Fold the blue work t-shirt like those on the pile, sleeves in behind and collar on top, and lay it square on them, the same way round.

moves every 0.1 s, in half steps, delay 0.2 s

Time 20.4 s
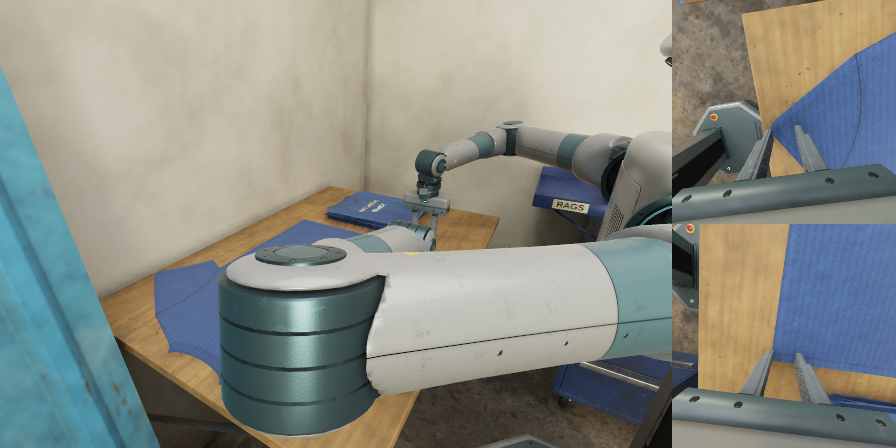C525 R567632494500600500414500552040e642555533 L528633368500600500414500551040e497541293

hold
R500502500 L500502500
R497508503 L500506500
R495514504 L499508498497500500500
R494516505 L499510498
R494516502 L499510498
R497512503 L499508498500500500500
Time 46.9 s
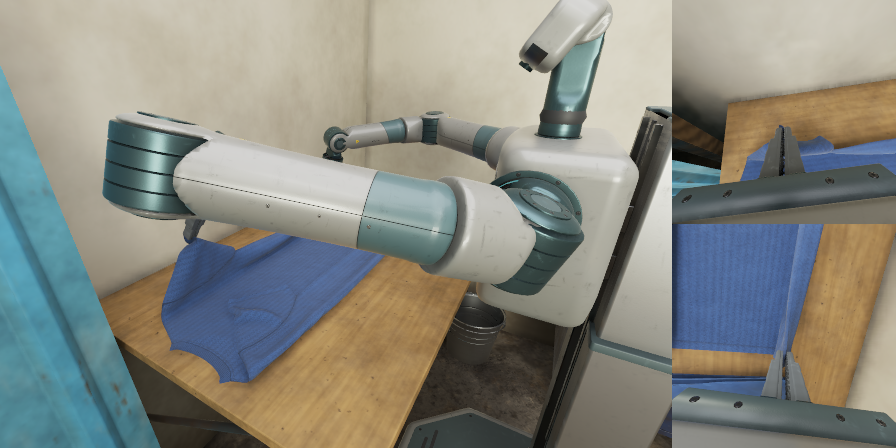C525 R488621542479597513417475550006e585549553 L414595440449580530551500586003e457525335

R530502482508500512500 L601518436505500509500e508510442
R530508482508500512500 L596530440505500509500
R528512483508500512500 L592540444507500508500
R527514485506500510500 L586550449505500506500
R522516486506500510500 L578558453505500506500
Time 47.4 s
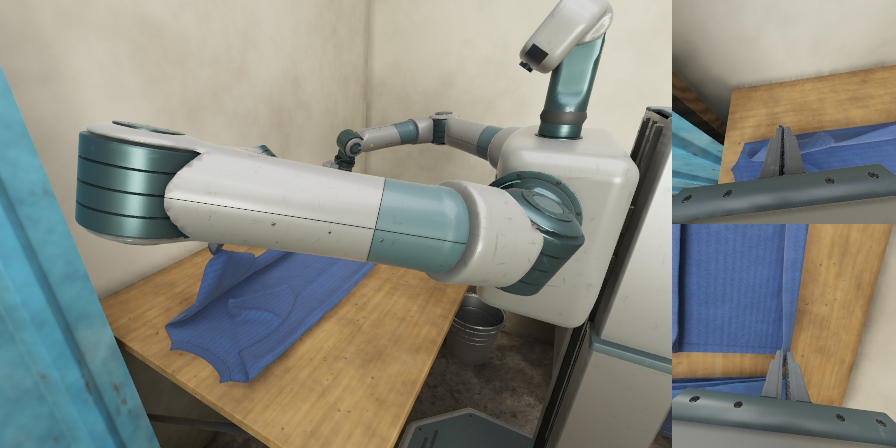C525 R494622538471594518420466549006e593550555 L433599428444576533551500586003e459527324

R521520487506500510500e521512506 L571564456504500507500
R518522487506500510500e521510506 L562568462504500507500
R518522490506500510500 L553570467504500507500
R513522491505500509500 L547568472504500507500e490558504
R512522492505500509500 L538566477504500507500e490556506
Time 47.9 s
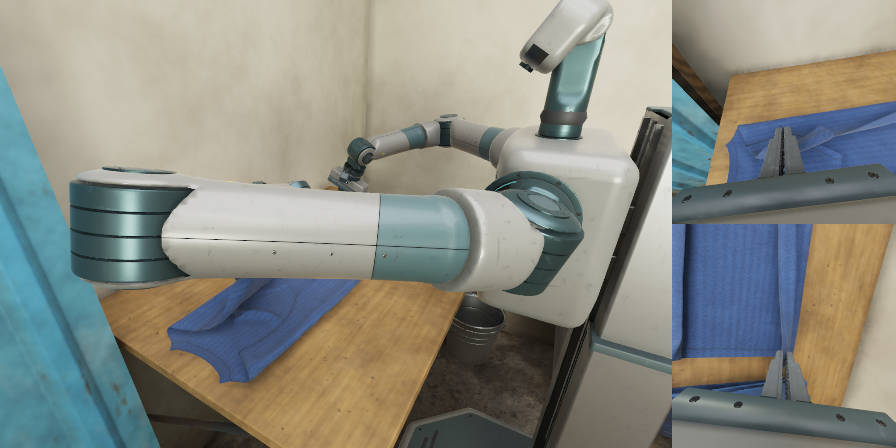C525 R497626536465591522422459547006e598552556 L446611420441572536551500586003e457537320

R510522494505500509500 L534564481505500506500e492556509
R509520495504500507500 L527562485504500505500
R509518495504500507500 L522556489504500505500
R506516495502500506500 L518550490
R505514496502500506500 L513542491503500503500
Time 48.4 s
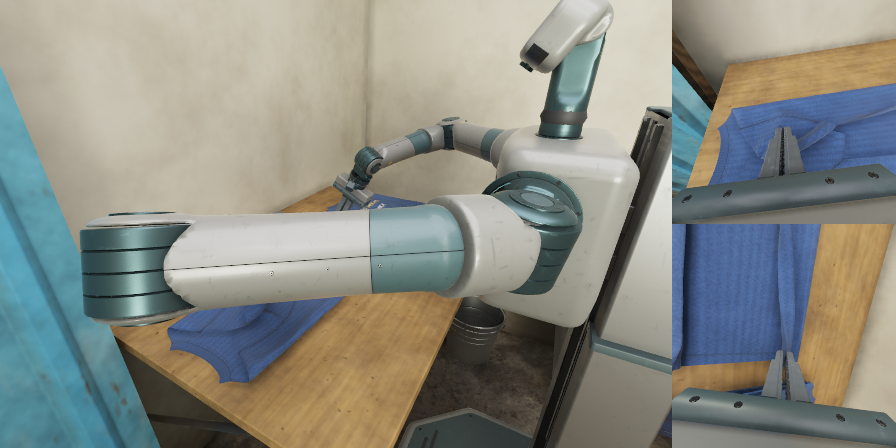C525 R499630535460588524424453546006e601555557 L452623416438569537551500586003e456547321

R503510497 L508530493
L505516496
R502500499501500502500
hold
hold
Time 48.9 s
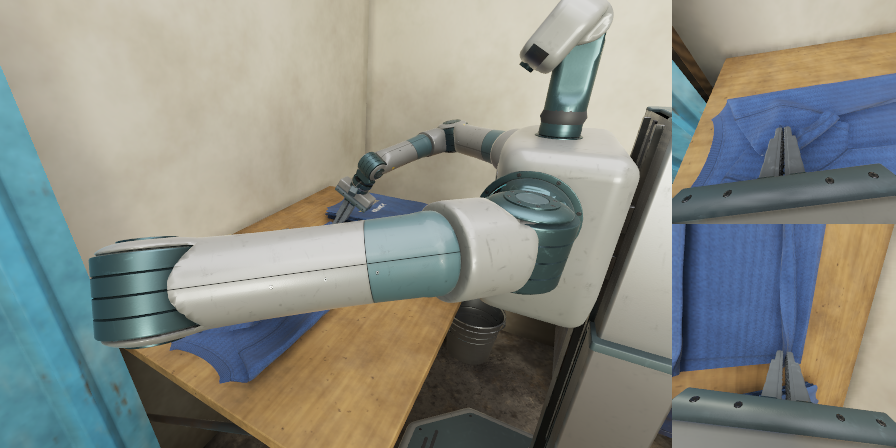C525 R500632535458587525426451545006e602557557 L453629415437567538551500586003e456553322

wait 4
L500498500
hold
hold
R509496495497500497508 L509500495496500495510
R515496490498500494520 L518502490492500488513
R521496487495500491500 L525502483487500482500
R525496486495500491508 L528502481485500476500
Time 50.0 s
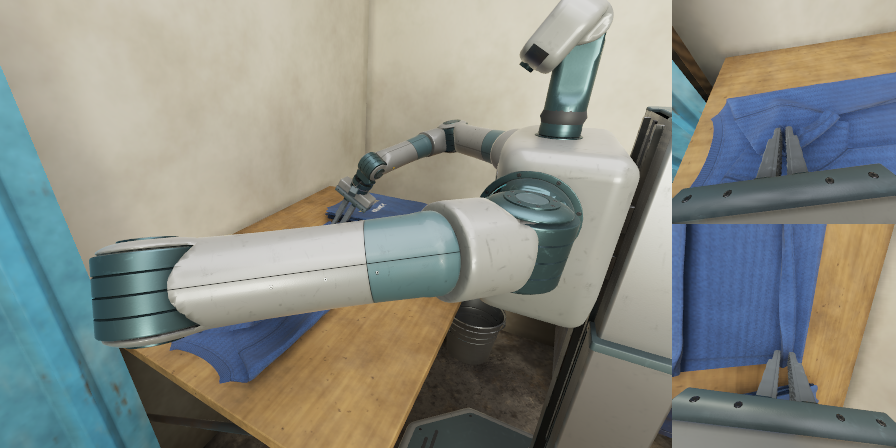C525 R500632534459588525425452546026e602557557 L454630415438569537551500586016e456552322

R528498483494500490500 L531504478483500472500
R530498482492500488500 L533504479482500470500e502454499
R531498481492500488500 L536504477482500470500
R531498481492500485500 L537504476481500469500
R534500481492500485500 L539504474479500467500
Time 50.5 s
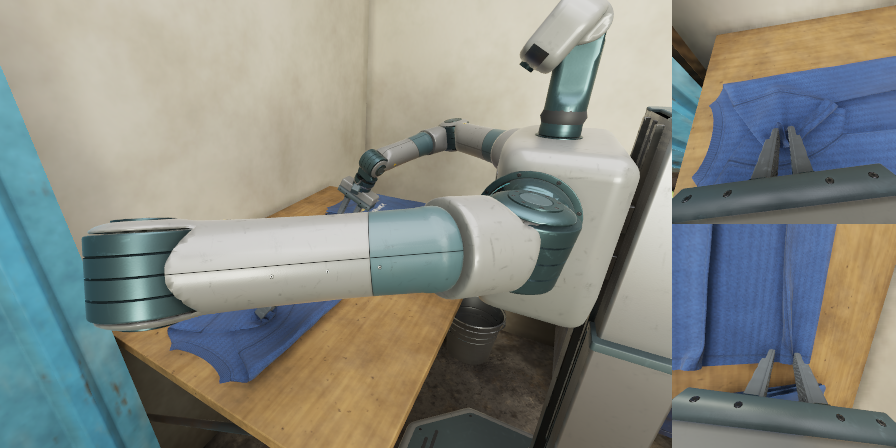C525 R505632531465591521422459547034e603555557 L459631411451582529551500586016e456545321

R533498479492500485500 L539504474481500466500
R534496478491500487500 L540502473480500465500
R536494477490500485500 L543502470478500463500
R534490478490500485500 L542500472478500463500
R533486479491498484500 L543498473478500463500
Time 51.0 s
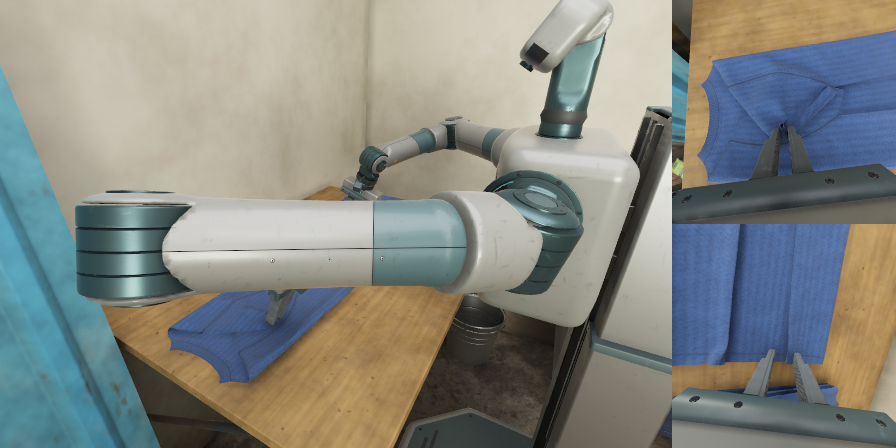C525 R511632528473595516419469549034e603554557 L466632407470594517552500586016e457539321

R528480483491500484500 L540492476481500466500
R527474485492500485500 L538486477481500469500e501474510
R522468486492500485500 L533476479483500472500
R519464489491500487506 L530466482485500476508
R516462491491500487500 L525460486
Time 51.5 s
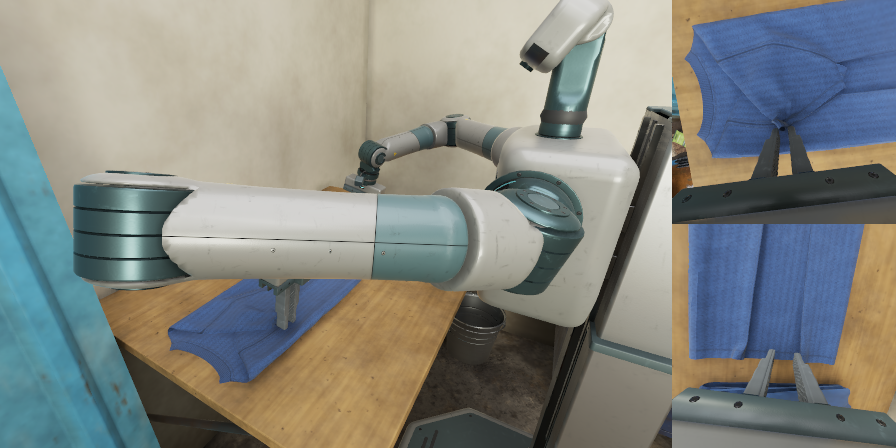C525 R516628525483598511416480551034e603552557 L474630402492600505552500586016e457534322

R512462492491500487500 L519458489494500490512
R510464494492500485500 L515458492
R508466493492500485500e480474496 L513460494499500498508
R506466495494500487500e480480496 L512462495
R506466495492500488500e479478494 L510462499
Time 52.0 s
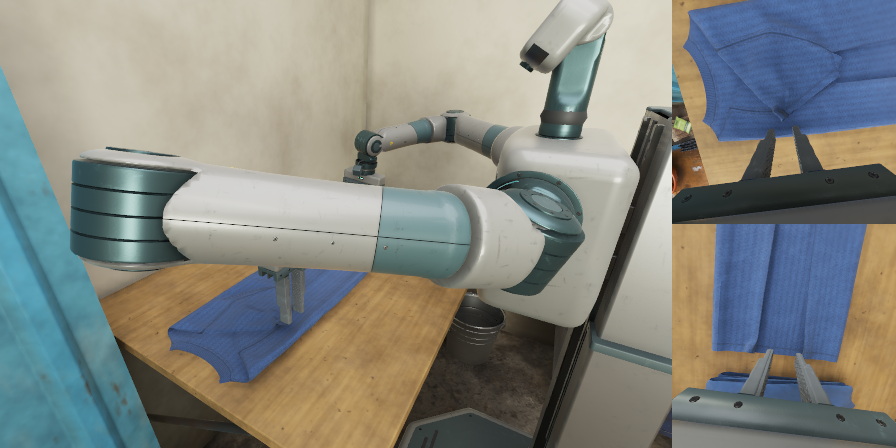C525 R519622523492600505415491552040e601548556 L477623400499600500552500586040e458530321

R506468498494500490500 L508462501
R504470499494500490500 L507464502
R503478497 L506474500
hold
hold
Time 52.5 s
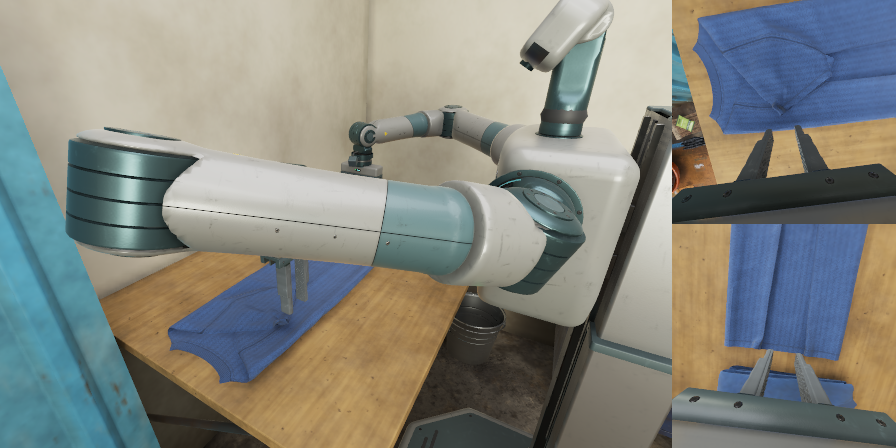C525 R519616523499600500414499552040e598544556 L479616400499600500552500586040e459526321

hold
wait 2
R499498496 B500498500
R496498493 B500496500
R494498487 B500494500
R491500484 B500492499
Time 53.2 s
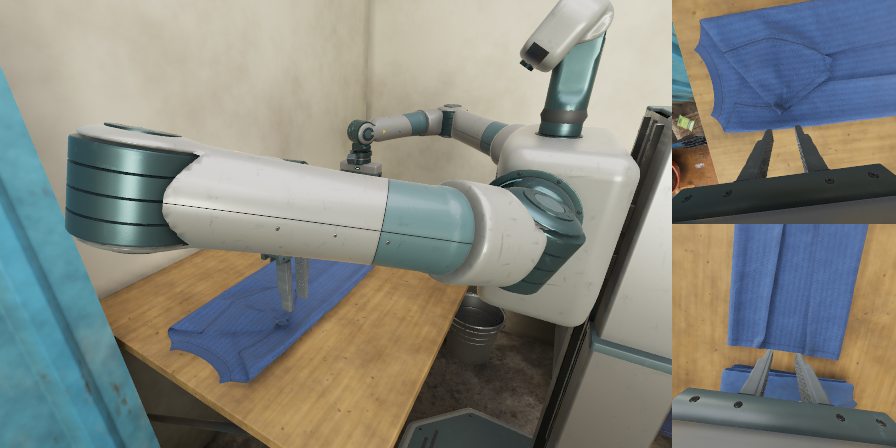C525 R519615523500600500414500552040e598544556 L479616400499600500552500586040e460526321

R489498478 B500490499
R486498475 B500489499
R485498471 B500487500
R481498466500498500500 B500486499
R480498462 B500485499
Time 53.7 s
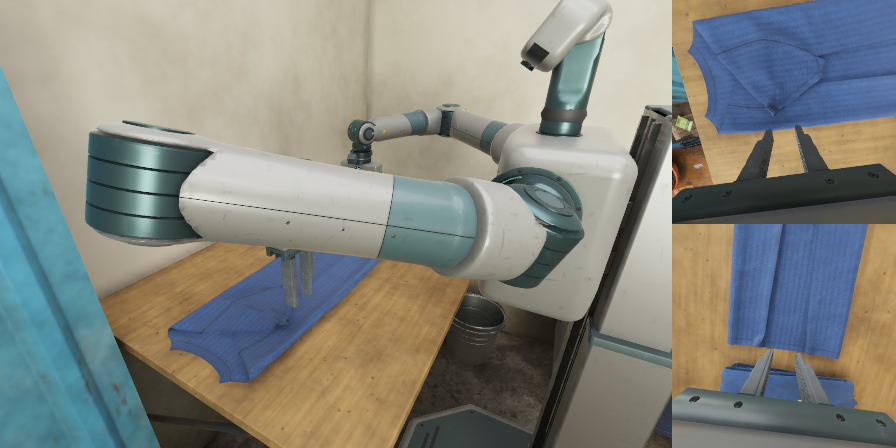C525 R520615524500600500415500552040e597544560 L481616405499600500552500586040e462526326

R480498462 B500484499
R477498459 B500483499
R477498459 B500483499
R477498459 B500483499
R476498457 B500483499
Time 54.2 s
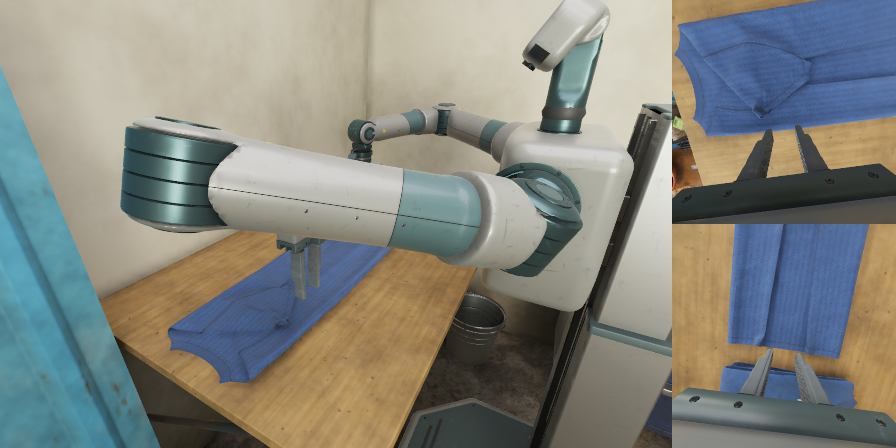C525 R520615524500600500414500552040e595544565 L485616412499600500552500585040e466526334

R476498457 B500484499
R477498462e459494483 B500484499
R477498462 B500485499
R480498465 B500486499
R482498468 B500488500
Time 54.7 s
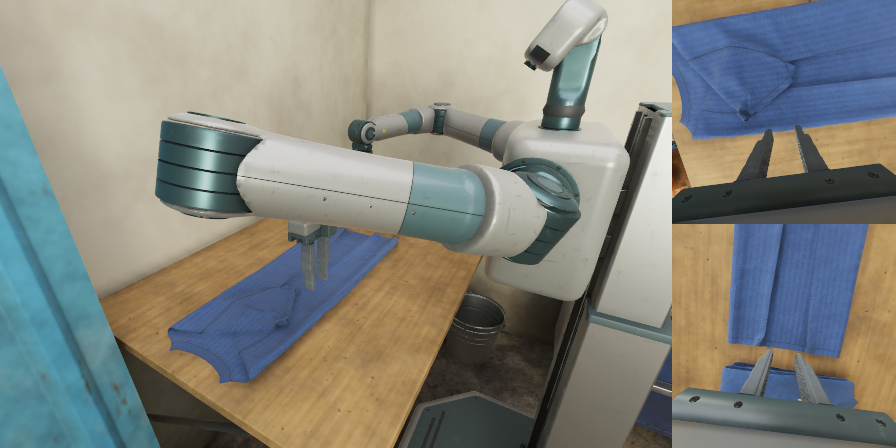C525 R520615524500600500414500552040e592543569 L490616420499600500552500585040e470526341

R485498471 B500489500
R486498475 B500491500
R489498478 B500492499
R491498484 B500494499
R495498488
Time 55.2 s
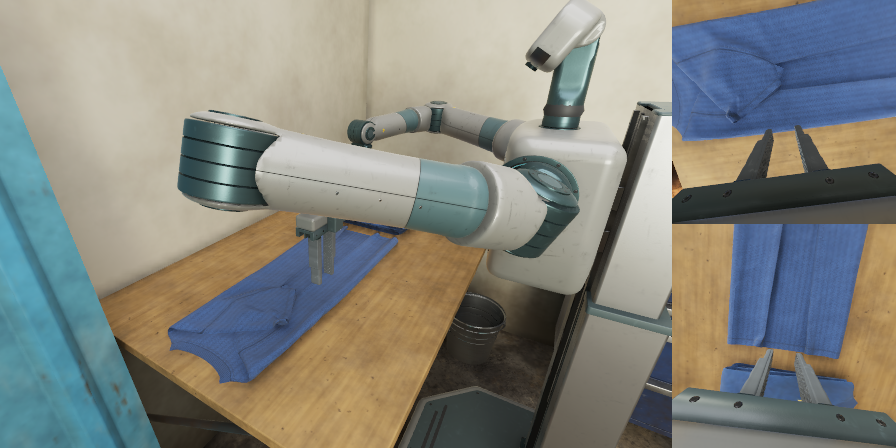C525 R520615524500600500415500552040e590543571 L493616425499600500553501585040e473526346

hold
hold
hold
hold
hold
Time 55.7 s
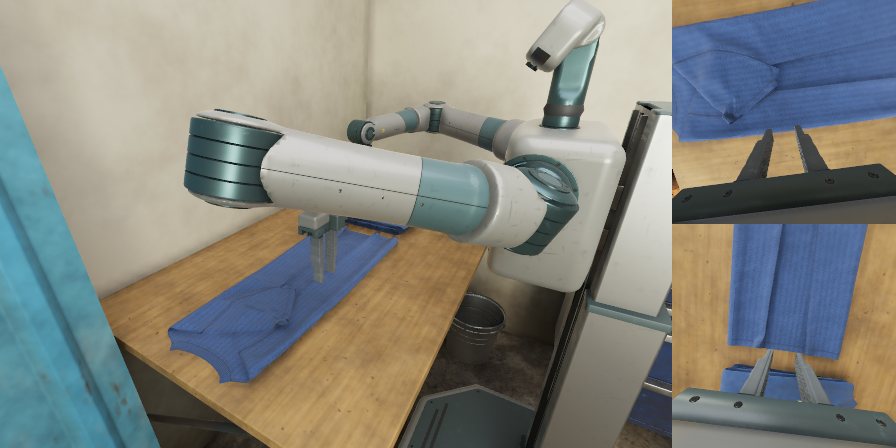C525 R519615523500600500415500552040e589543572 L493616426499600500553500585040e473526347

R507498496500506500506 L499498514500488500506
R510498494500512500500 L494496529500476500500
R515498490500518500500 L490496543500466500500
R518500490500520500500 L487496552500462500500
R519500489500520500500 L486496557500460500500
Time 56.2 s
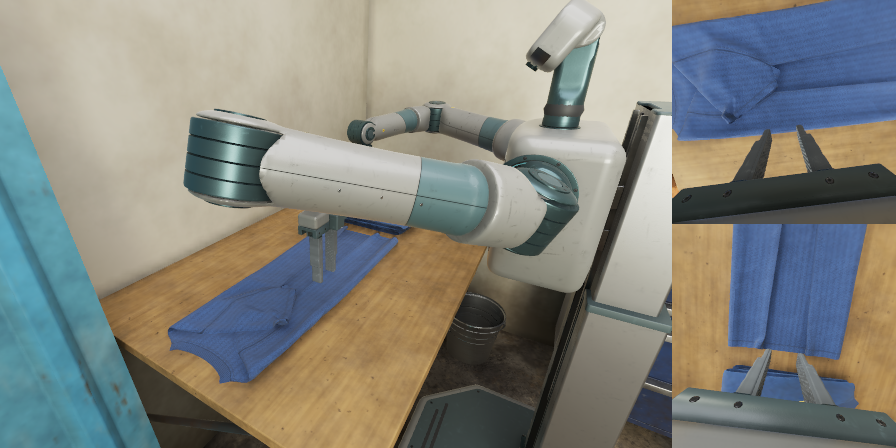C525 R520615522500600500416500555046e589543572 L493616428499600500547500588046e473526350

R521500487500522500500 L486496560501458502500
R522498486500522500500 L487496564501456502500e493492565
R522498486500522500500 L486496566501454502500e496490568
R524500485500524500500 L485496571500454500500e496490575
R524500485500524500500 L484496573500454500500
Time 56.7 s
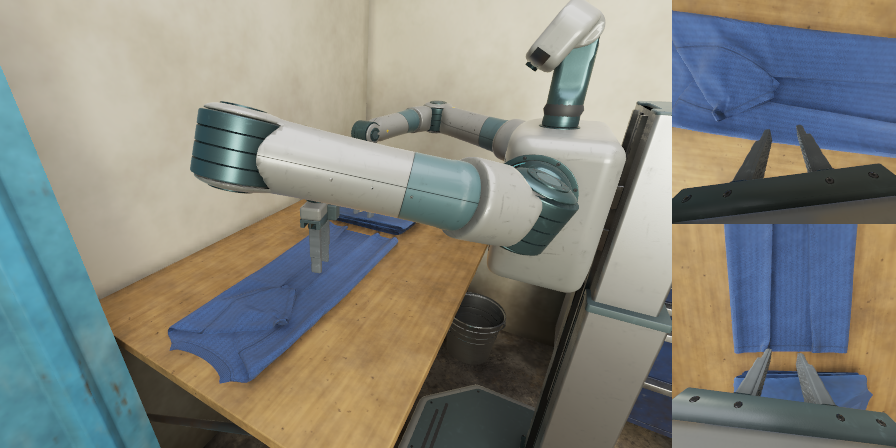C525 R523616520500600500425500566046e590542572 L490615440499600500521500598046e471524362

R524500485500524500500 L484498575503454500500
R524500485500524500500 L485498577503452500500
R525502483500524500500 L485498580503452500500
R525502483500524500500 L486498581501450502500
R525502483500526500500 L487500583501450502500
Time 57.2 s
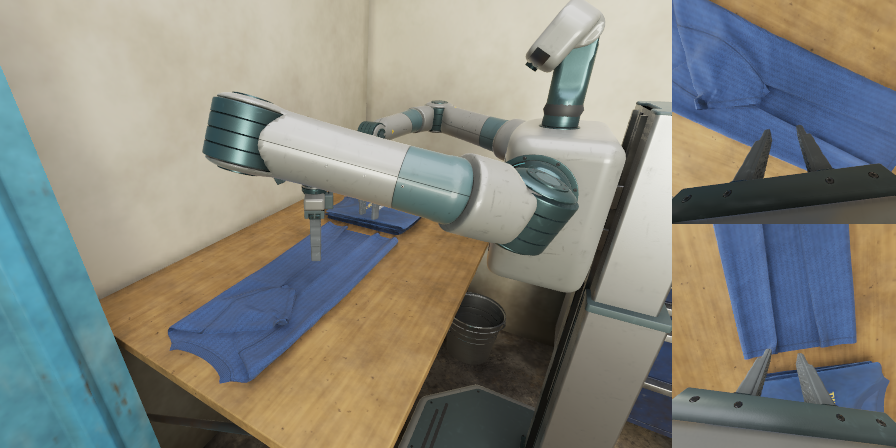C525 R527616518500600500436500577046e592542573 L486615454500600500491500600046e471523375

R525502483500526500500 L489500584501450502500e509500583
R525504483500526500500 L489500584501450502500e512500583
R522504483500526500500 L490500583501448502500e514500583
R522506483500526500500 L492502582500448500500e515506580
R521504484498526501500 L492504582503448500500e516508579
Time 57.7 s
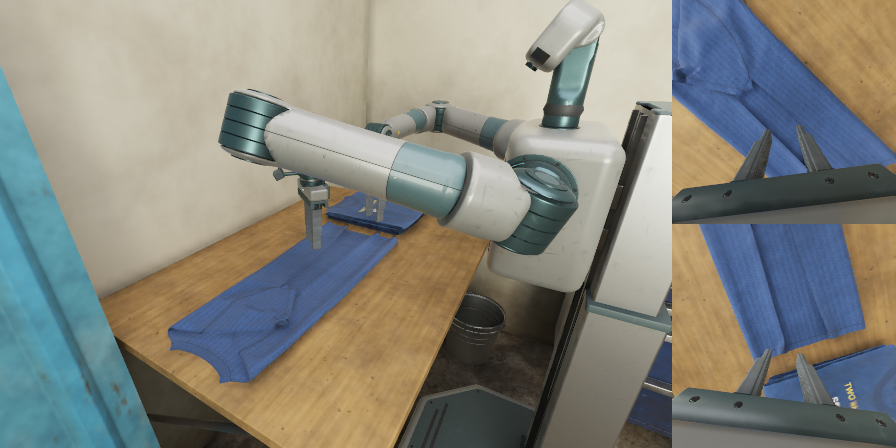C525 R532617515500600501450499587046e593543573 L484615470499600500459500591046e472523391

R521506484498528501500 L493504580503448500500
R521506484500528500500 L496506581503448500500
R521506484500528500500 L498506579501446502500
R518506484500526500500 L499506578500446500500
R517508486500526500500 L501508577501446502500
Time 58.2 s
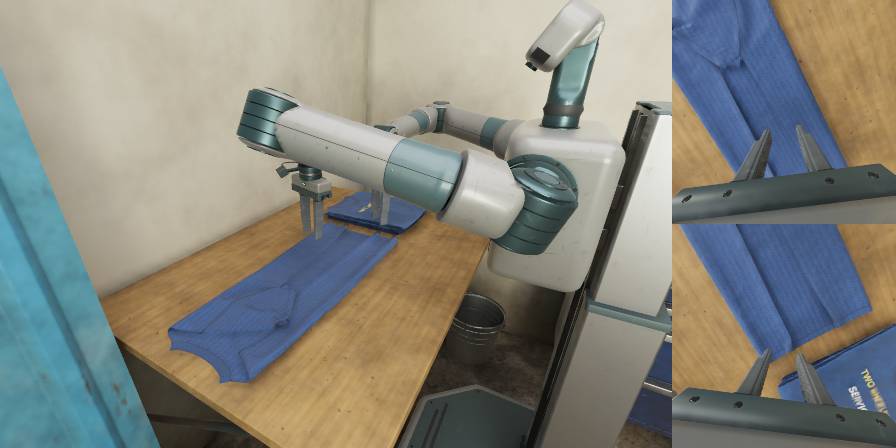C525 R536618512500600500466500594046e593543574 L482616486500600500430500571046e476524406

R517508486500526500500e500500500 L502508572501446502500
R515510487500528500500 L505510570501448502500
R515508487500528500500 L507510568501448502500
R514510488500528500500 L507510566503448500500e531516571
R512510489500526500500 L509510564503446500500
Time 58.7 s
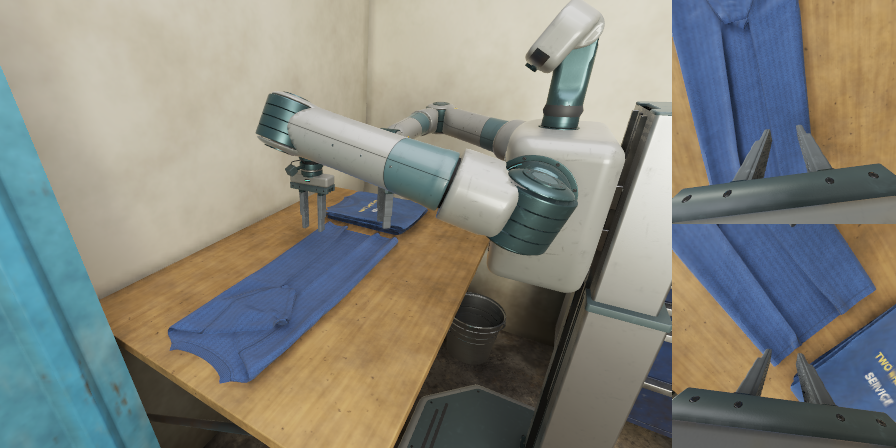C525 R539620510500600500484500599046e593543574 L482618500500600499409500542046e481527420

R511510488500526500500 L512510562503446500500
R509510489500526500500 L512512559501448502500
R508510491500526500500 L513512555500448500500
R506512492500526500500 L514514552500450500500
R506512492500526500500 L515512548501450502500
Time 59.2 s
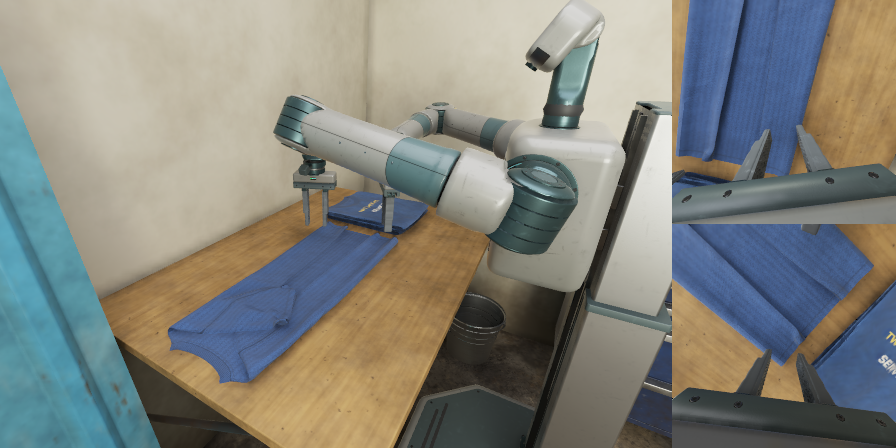C525 R541622508500600500501500600046e593544574 L484621513500600500400500509046e487529432

R505512490500526500500 L517512546501450502500
R503512492500526500500 L518512542501450502500
R503512492500526500500 L517514541501450502500
R503510495500524500500 L519514537503452500500
R502510496500524500500 L519514537503452500500
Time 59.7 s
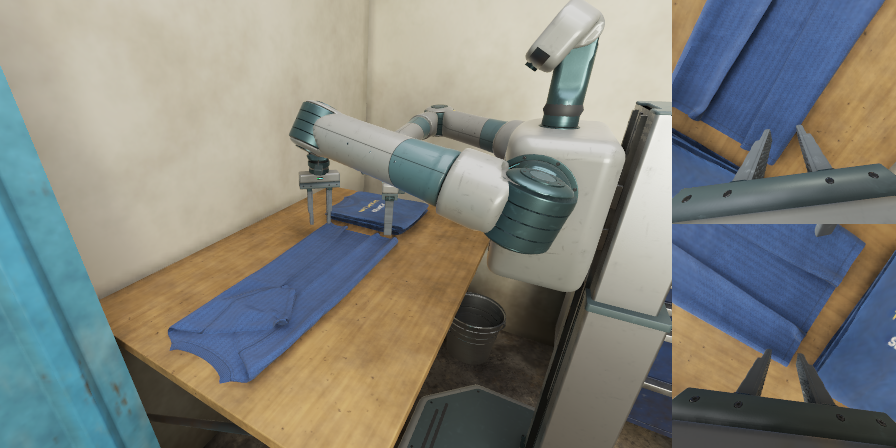C525 R542625507500600500519500598046e592547573 L487623522500600499403500475046e494533441

R502510496500524500500 L519512531502454499500
R500510494500524500500 L521512530500454500500
R499510496500522500500 L518512527500456500500
R499510496500522500500 L520512525500456500500
R500510497500522500500 L518512521501458502500
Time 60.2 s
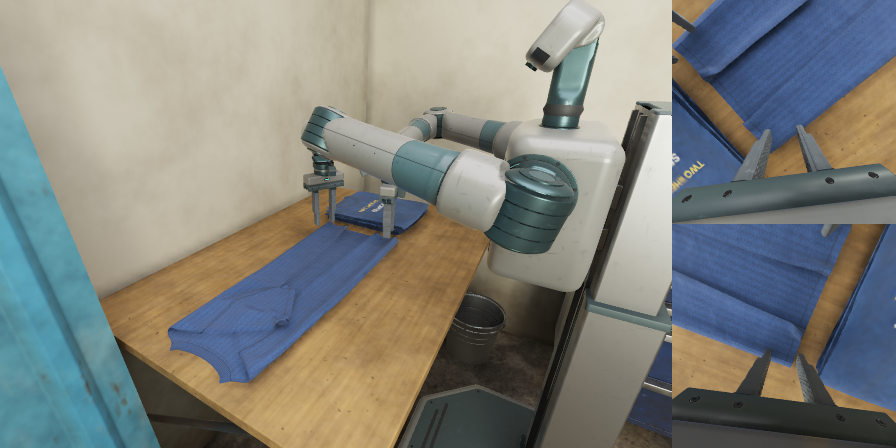C525 R542627507500600500534500594046e592548573 L490626529500600500415500447046e499536448

R500508497500522500500 L517512520501458502500
R500508497500522500500 L516510515501458502500
R499506498500520500500 L515508514500462500500
L511504509500472500500
L507502505
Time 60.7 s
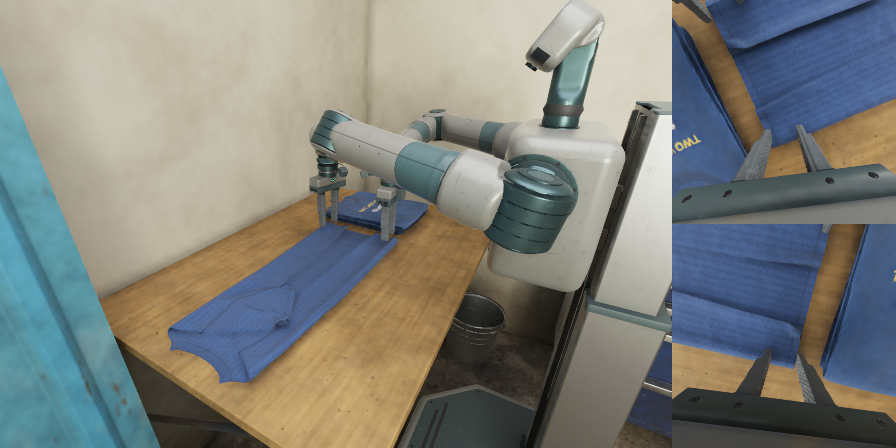C525 R542629506500600500547500588046e592550573 L493629533500600500434500425046e503538452

R500500497
hold
hold
hold
hold
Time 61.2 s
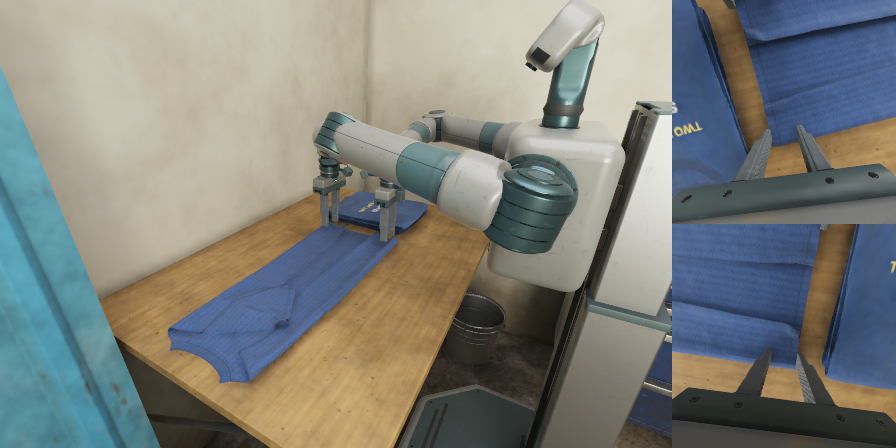C525 R541630506500600500551500586046e592551573 L494630535500600500441500419046e504539453

hold
R502498496 L502496496
L500496494
L500496494
hold
R500498497
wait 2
R499502496 L502502496500496500500
R498508494e493502498 L500508494502494499500
R496514493e492504497 L499516493502490499500e494522500
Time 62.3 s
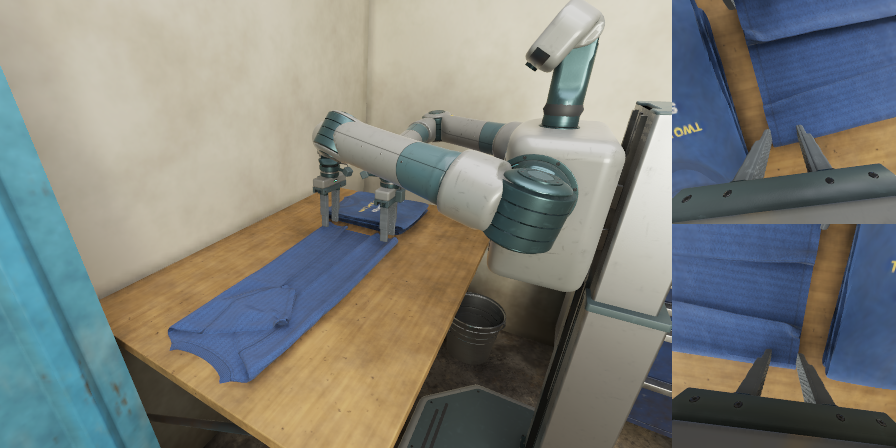C525 R541630506500600500551500586046e591551573 L494630534500600500441500419046e504539453

R495518494 L498520491502488499500e492526497
R495520494501502502500 L498522491500488500500e495532497
R496516495 L498516494500490500500
R499510496 L499508496
hold
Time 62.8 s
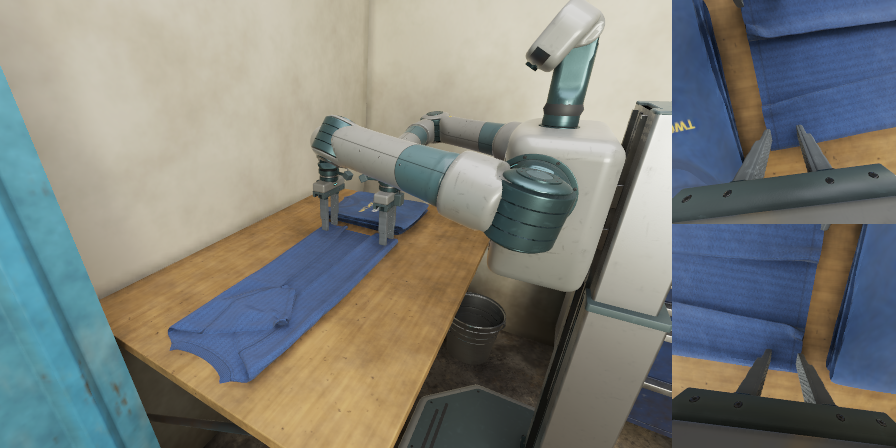C525 R540633505500600500552500586046e590552573 L494633534500600500447500415046e502542452

L502500496501498502500
hold
hold
L500498497
R500500497 L500500497
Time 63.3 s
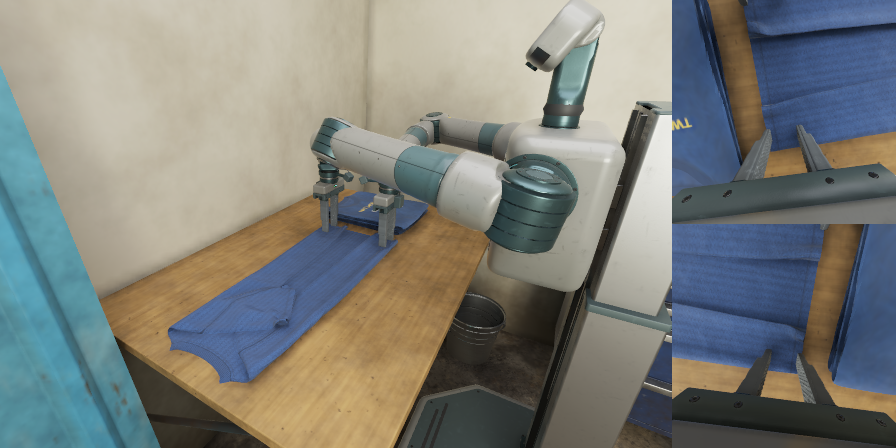C525 R541634505500600500552500585046e590552572 L494634534500600500449500414046e502542452

R500502497 L500504497
R500506497 L502510496
L502512496
L502510496
hold
R500500497
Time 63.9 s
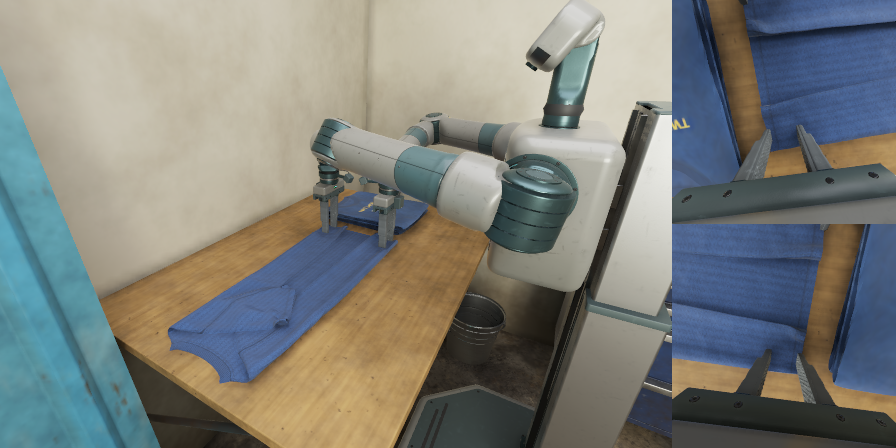C525 R540635505500600500552500585046e590553572 L494635534500600500449500414046e502543452

R500502497
R500504497
hold
R500502497500500500494 L500504497499500498494
R499502496 L500504494
R498504494500500500490 L499504493500500500495
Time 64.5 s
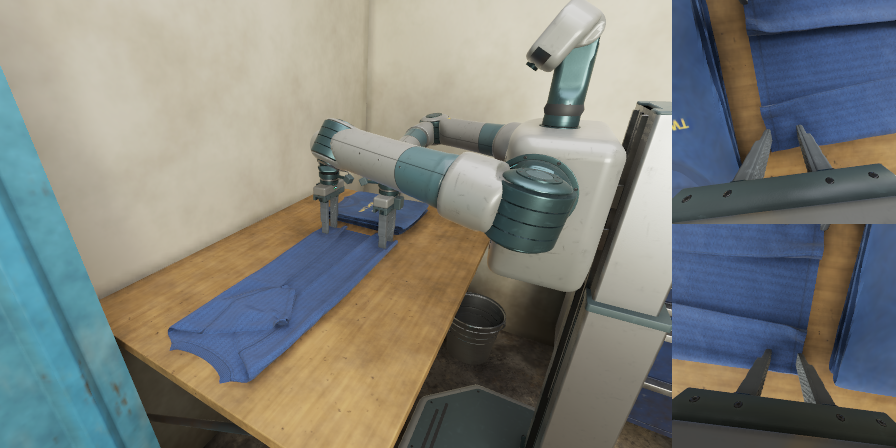C525 R540635505500600500552500585046e589553572 L494636534500600501449500414044e502543452

R499504493 L498504491500500500500
R498502491500500500495 L496504490500500500494
R498502491 L496504490
R496504490500500500494 L496504490500500500495
R496504490 L496504490
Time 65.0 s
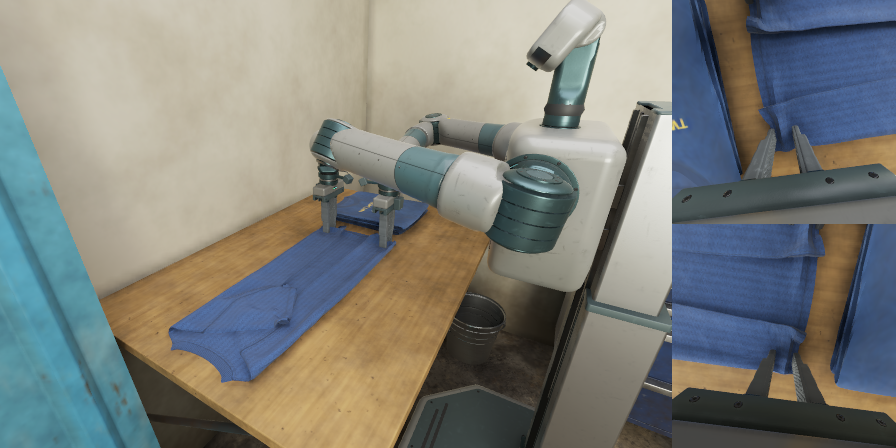C525 R540635505499600500552500585030e588553572 L493636533500600501449501414030e501543451

R496504490500500500495 L498504489500500500493
L497504487
R498504491500500500494 L497504487499500498494
R498504491 L495504488
R496504490500500500493 L496506490499500498494
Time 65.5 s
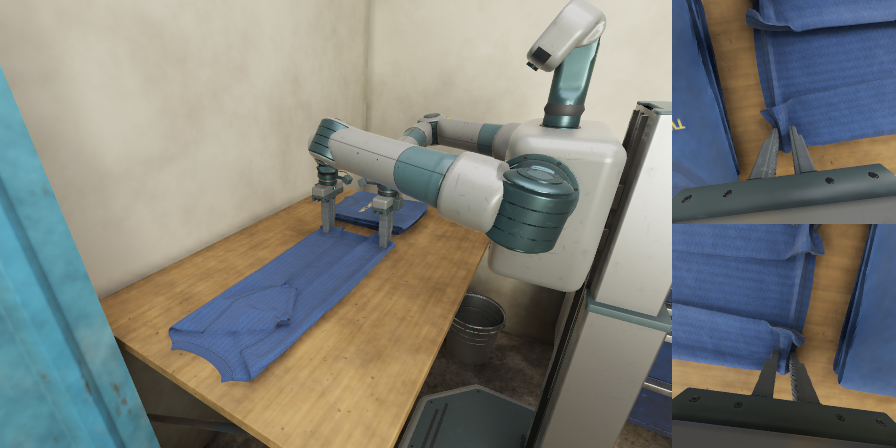C525 R539635503500600501552500585016e587553571 L493635532500600501449501414016e500542450

R496504490 L496506490
R496504490499500498496 L496504490498500501496
R496504490 L495504488
R496504490500500500495 L495506488
R496504490500500500495 L495504488
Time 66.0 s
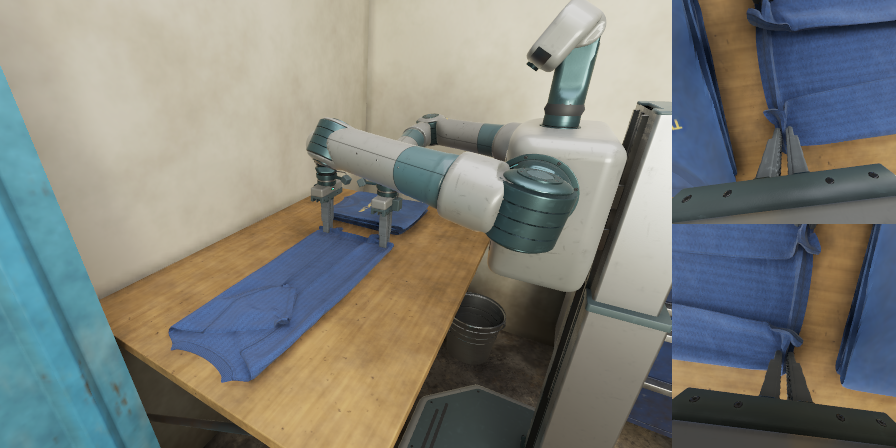C525 R539635502500600501552500585009e585554570 L492635531500600501448501414009e499542449

R496504490 L495504488
R498504491
hold
hold
hold
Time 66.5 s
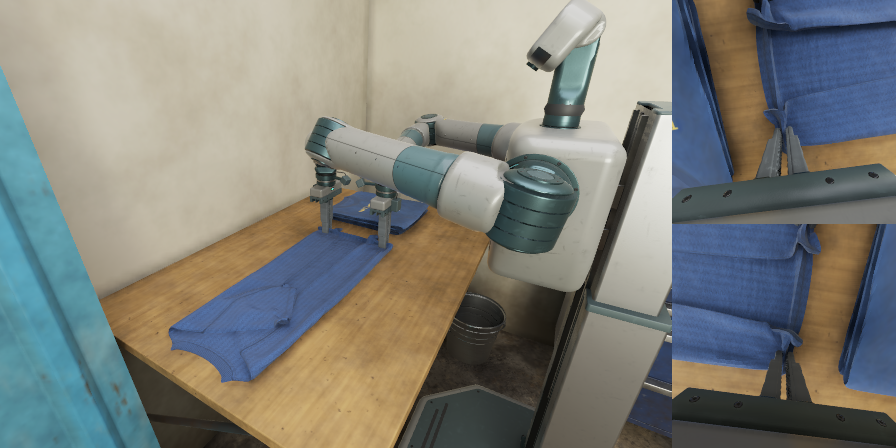C525 R538635501500600501552499585008e584554570 L491635530500600501448500414009e498541448

R500488494 L498488491
R498470491497498500500 L497470487
R497450487 L494448484
R494432484 L493432483
R493422480 L492420478
R489416475 L489414475
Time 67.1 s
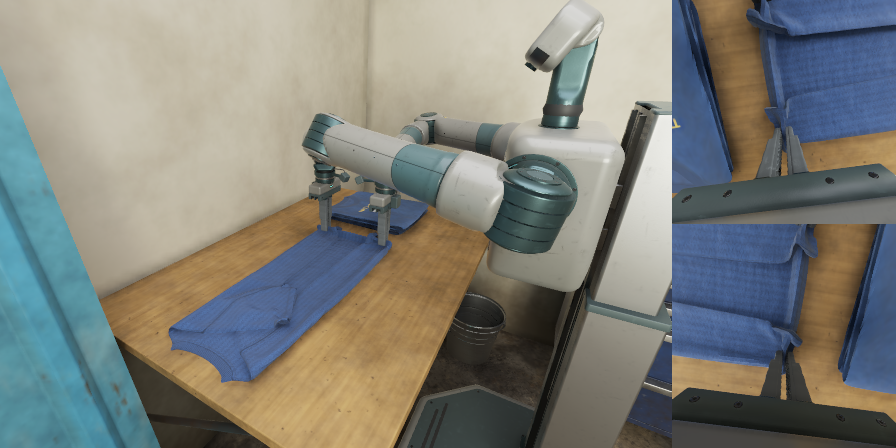C525 R537630500500600499551501586008e584551570 L490630528500600500449500414009e497537446

R484412469 L485410471499500498500
R480408465e470436475 L481408466
R477406459e466434471 L477406459
R476404454 L475406453
R474406449 L472404447
